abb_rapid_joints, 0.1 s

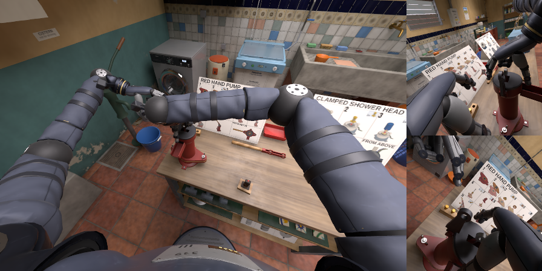R joints 92 -6 -95 89 55 -99 108, 503 121 229, 4 -3 -100, 96 -26 5, 96, tips 15 -12 123, 24 106 124, 7 106 126, -10 40 66, -22 39 59. L joints 58 44 -38 66 115 -89 -42, 572 247 260, -27 -45 -85, -46 84 -29, 90, tips 15 4 125, 24 -99 125, 6 -101 125, -10 -40 66, -21 -39 60. Torso joints 786. Base. Head 5 50. Camera 127 7 643, 64 5 -76, 8 -100 0
T_ROB_R: MoveAbsJ [92.3,-6.2,-95.3,88.9,55.2,-99.3,108.5], vmax, fine, tool0;
T_ROB_R: g_MoveTo 96.0;
T_ROB_R: Set_thumb [15.1,-11.9,122.7];
T_ROB_R: Set_index [23.8,106.0,123.9];
T_ROB_R: Set_middle [6.7,106.1,125.9];
T_ROB_R: Set_ring [-10.1,40.4,66.2];
T_ROB_R: Set_little [-21.7,38.7,59.1];
T_ROB_L: MoveAbsJ [58.3,43.9,-37.6,65.7,114.8,-88.5,-41.7], vmax, fine, tool0;
T_ROB_L: g_MoveTo 89.6;
T_ROB_L: Set_thumb [14.8,4.4,124.7];
T_ROB_L: Set_index [23.9,-99.5,125.4];
T_ROB_L: Set_middle [6.4,-101.0,125.2];
T_ROB_L: Set_ring [-10.2,-39.9,66.1];
T_ROB_L: Set_little [-21.4,-38.9,60.1];
Set_torso [786.0];
Set_base [0.0,0.0,0.0];
Set_head [4.6,49.9];

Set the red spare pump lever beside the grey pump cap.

T_ROB_R: MoveAbsJ [94.5,-5.2,-92.6,89.8,57.0,-101.2,106.9], vmax, fine, tool0;
T_ROB_R: Set_thumb [15.1,-7.0,123.7];
T_ROB_R: Set_index [23.8,102.1,125.3];
T_ROB_R: Set_middle [6.7,104.2,125.8];
T_ROB_R: Set_ring [-10.2,40.4,65.5];
T_ROB_R: Set_little [-21.4,38.7,59.2];
T_ROB_L: MoveAbsJ [60.2,40.5,-38.7,64.9,112.4,-86.3,-39.2], vmax, fine, tool0;
T_ROB_L: g_MoveTo 69.9;
T_ROB_L: Set_thumb [14.8,-6.6,124.4];
T_ROB_L: Set_index [23.9,-87.6,125.3];
T_ROB_L: Set_middle [6.5,-89.2,125.1];
T_ROB_L: Set_ring [-10.3,-39.5,66.6];
T_ROB_L: Set_little [-21.9,-38.8,60.4];
Set_head [4.7,49.9];
